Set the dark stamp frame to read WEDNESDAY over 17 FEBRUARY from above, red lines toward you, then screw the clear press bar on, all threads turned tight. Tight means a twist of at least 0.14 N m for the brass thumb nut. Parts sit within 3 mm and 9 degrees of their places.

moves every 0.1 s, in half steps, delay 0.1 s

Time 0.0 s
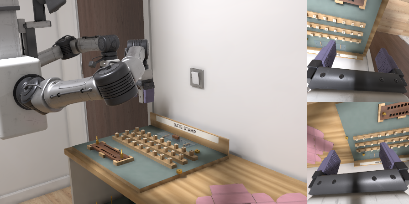C516 R486593596500600500440500580094e473560516 L450595677500600500439500579094e392559734

hold
R500498500 L500498500
R500490500e500490500 L500490500e500490500
R500480500e500478500 L500480500e500480500
R500470500e500468500 L500470500e500470500
R500462500e500462500 L500464500e500462500
R500454500e500458500 L500454500e500456500
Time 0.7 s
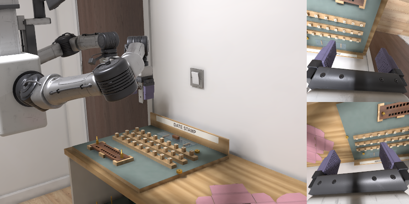C516 R486589596500600500440500580094e473556516 L450591677500600500439500579094e392555734

R500448500e501454501 L500446500e500452497
R500448500e501454501 L500448500e500452497
R500454500e500456500 L500456500e500456500
R500456500e500456500 L500458500e500456500
R500456500e500456500 L500456500e500456500
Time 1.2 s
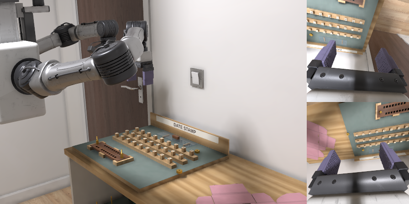C516 R486576596500600500440500580094e473544516 L450578677500600500439500579094e392543734

R500456500e500456500 L500454500e500456500
R500460500e500458500 L500460500e500458500
R500458500e500458500 L500458500e500458500
R500460500e500458500 L500460500e500460500
R500458500e500458500 L500458500e500458500
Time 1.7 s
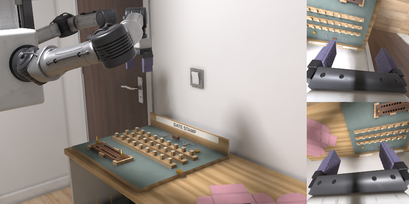C516 R486564596500600500440500580094e473532516 L450566677500600500439500579094e392531734

R500458500e500458500 L500458500e500458500
R500460500e500458500 L500458500e500458500
R500460500e500458500 L500460500e500458500
R500458500e500458500 L500460500e500458500
R500458500e500460500 L500460500e500460500
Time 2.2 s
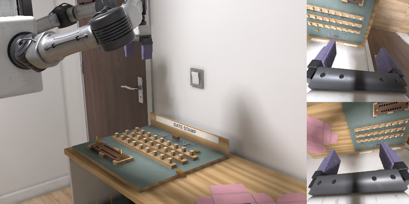C516 R486553596500600500440500580094e473521516 L450555677500600500439500579094e392520734

R500460500e500460500 L500460500e500462500
R500462500e500460500 L500460500e500460500
R500458500e500460500 L500458500e500458500
R500462500e500460500 L500460500e500460500
R500462500e500460500 L500460500e500460500
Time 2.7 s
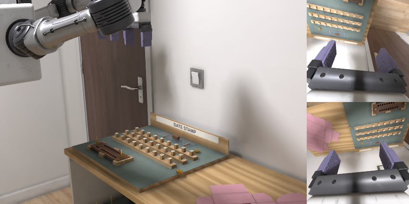C516 R486542596500600500439500580094e473510516 L450544677500600500439500579094e392509734

R500464500e500462500 L500464500e500462500
R500470500e500464500 L500470500e501466501
R500480500e501472499 L500480500e501474501
R500490500
hold
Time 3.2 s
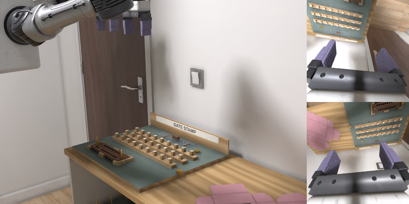C516 R486533596500600500440500580094e473500516 L450535677500600500439500579094e392499734

hold
L500496500
hold
hold
B500496496
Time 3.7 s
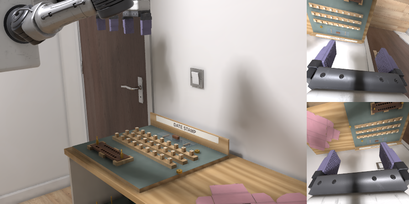C516 R486533596500600500440500580094e473500516 L450535677500600500439500579094e392499734

B500487485
B500476471
B500464458
B502454447
B504446438
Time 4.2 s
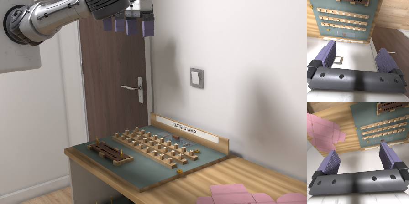C516 R489533579500600500446500584094e471500500 L460535663500600500446500584094e406499723

B506440432
B510436427
B515435425
B518437426
B519442430
